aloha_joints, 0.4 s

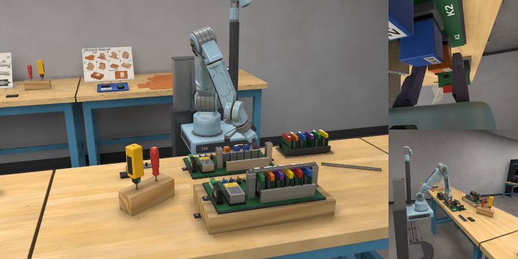R joints 24 31 34 135 38 22 -131, 413 118 49, 1 50 -87, -100 2 0, 40. Torso joints 518. Base. Camera 1901 -507 686, -92 22 -33, 24 97 -2
[0.414, 0.544, 0.585, 2.365, 0.657, 0.392, -2.278, 0.55, 0.518, 0.000, 0.000, 0.000]

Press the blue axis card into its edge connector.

[0.416, 0.453, 0.570, 2.366, 0.614, 0.479, -2.241, 0.55, 0.518, 0.000, 0.000, 0.000]
